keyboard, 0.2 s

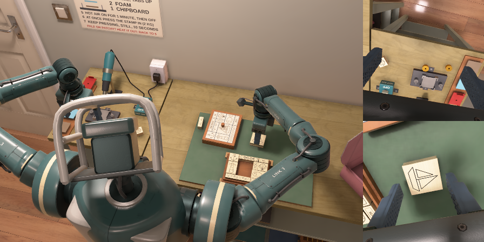R 224 1123 864, 0 100 0, 34 0 94, 61. L -392 945 831, 0 100 0, -96 0 27, 110. Base. Camera 1183, -5 77 64, 100 6 0

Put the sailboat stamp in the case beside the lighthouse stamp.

R> f12
